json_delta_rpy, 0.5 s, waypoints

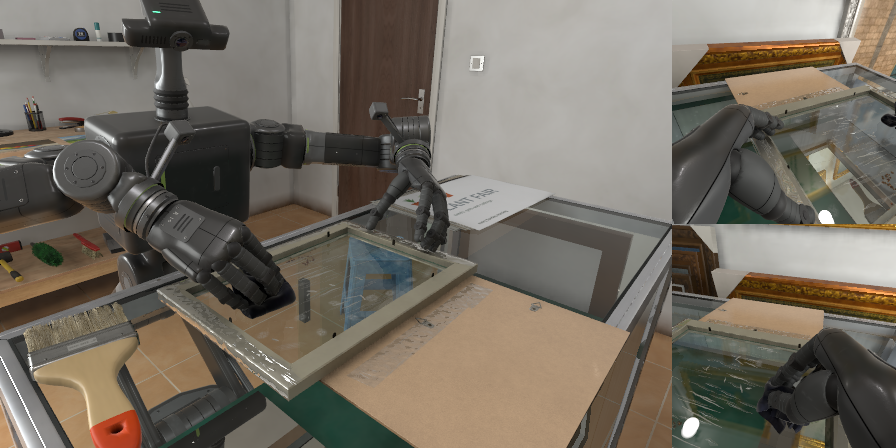R 522 -142 41, 22 59 -78, 97 -5 23, 6, tips 16 34 125, 20 53 126, 6 56 127, -12 52 120, -27 49 109. L 528 103 36, -1 -69 -73, -97 17 -15, 96, tips 16 7 123, 21 -106 124, 4 -106 125, -13 -107 122, -28 -104 102. Camera 904 -424 296, -64 67 -36, 72 70 1

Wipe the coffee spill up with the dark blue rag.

{"right": {"position": {"x": 0.5, "y": -0.2, "z": 2.7}, "rotation": {"roll": 0.1, "pitch": 0.3, "yaw": 0.0}, "grip": 0.00, "thumb": {"thumb_x": 0.1, "thumb_y": 2.0, "thumb_z": -2.0}, "index": {"index_x": 0.3, "index_y": 7.0, "index_z": -1.0}, "middle": {"middle_x": -2.0, "middle_y": 8.0, "middle_z": -1.0}, "ring": {"ring_x": -1.0, "ring_y": 12.2, "ring_z": 1.2}, "little": {"little_x": -1.9, "little_y": 18.1, "little_z": 0.9}}, "left": {"position": {"x": 0.7, "y": -0.1, "z": -5.3}, "rotation": {"roll": 0.3, "pitch": 0.1, "yaw": -0.2}, "thumb": {"thumb_x": -4.9, "thumb_y": -1.0, "thumb_z": -0.2}, "ring": {"ring_x": -1.0, "ring_y": 2.9, "ring_z": 0.9}}}
